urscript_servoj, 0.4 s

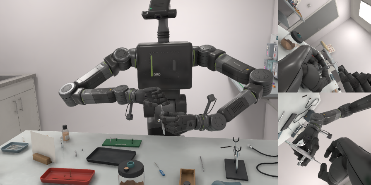R joints 40 54 -63 132 -13 -13 -21, 422 -38 213, 94 34 5, -34 94 -1, 7, tips 17 31 106, 18 62 108, 6 43 74, -10 40 66, -21 39 59. L joints 70 37 -102 93 -135 -34 -63, 439 -43 176, -39 -91 13, -92 38 -5, 0, tips 18 -35 106, 19 -55 108, 7 -45 62, -11 -43 55, -23 -42 51. Torso joints 370. Base. Camera 1377 -72 502, -97 -5 -24, -4 100 -4
servoj([0.6964, 0.9445, -1.0976, 2.3071, -0.2217, -0.2320, -0.3704]) # right
rq_move(237) # right
set_thumb([0.017, 0.031, 0.106]) # right
set_index([0.018, 0.062, 0.108]) # right
set_middle([0.006, 0.043, 0.074]) # right
set_ring([-0.010, 0.040, 0.066]) # right
set_little([-0.021, 0.039, 0.059]) # right
servoj([1.2252, 0.6510, -1.7810, 1.6195, -2.3628, -0.5848, -1.0973]) # left
rq_move(255) # left
set_thumb([0.018, -0.035, 0.106]) # left
set_index([0.019, -0.055, 0.108]) # left
set_middle([0.007, -0.045, 0.062]) # left
set_ring([-0.011, -0.043, 0.055]) # left
set_little([-0.023, -0.042, 0.051]) # left
set_torso([0.370])
set_base([0.000, 0.000, 0.0000])

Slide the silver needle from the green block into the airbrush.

servoj([0.9058, 1.0403, -1.2700, 2.3342, -0.0702, -0.2084, -0.3828]) # right
rq_move(241) # right
set_thumb([0.018, 0.032, 0.106]) # right
set_index([0.018, 0.061, 0.108]) # right
set_little([-0.021, 0.039, 0.060]) # right
set_thumb([0.020, -0.055, 0.095]) # left
set_index([0.024, -0.035, 0.090]) # left
set_little([-0.022, -0.042, 0.050]) # left
